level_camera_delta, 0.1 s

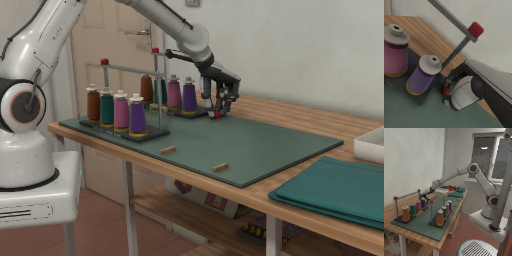R 66 433 1671, 0 100 0, 65 0 76, 18, tips 22 48 175, 34 87 178, 9 87 177, -14 57 91, -30 56 81. Base. Camera 466, -1 28 96, 100 3 0

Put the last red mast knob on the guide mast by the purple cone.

R500498500500500500485t502515495i499492498m500491497r500500496l501500498 B500500500
